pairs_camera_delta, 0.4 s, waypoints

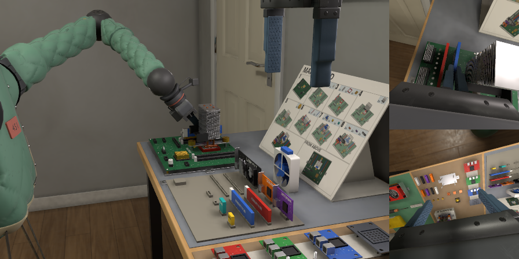R 123 -75 512, 2 96 28, -26 -26 93, 110. L 23 -3 1364, 61 70 37, 26 26 -93, 6. Base. Camera 435, -2 -96 -28

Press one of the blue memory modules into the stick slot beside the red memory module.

R: position x=+1 y=+0 z=+1 rotation rx=-0.1 ry=+0.0 rz=+0.0 | L: position x=+2 y=+19 z=+6 rotation rx=-0.1 ry=+0.2 rz=+0.0 grip=-6 | base forward=+0 left=+0 turn_left=+0.0
